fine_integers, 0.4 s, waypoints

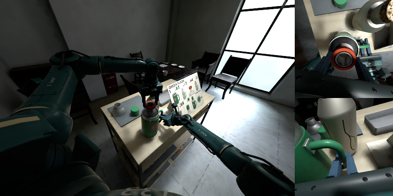R 564 236 947, 26 83 -49, 95 -30 -1, 13. L 471 268 1105, 0 0 -100, 79 -62 0, 60. Base. Head 33 35. Camera 103 48 1446, 69 45 -58, 55 -84 0
56366,23557,94689,-18512,-13520,-10730,1348,47070,26788,110513,-28233,-13760,-76,5988,0,0,0,5774,6130

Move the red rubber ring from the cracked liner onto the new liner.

56342,23521,94735,-18519,-13519,-10729,28,47100,26789,108163,-28248,-13765,-91,4992,21,6,-1,5768,6131
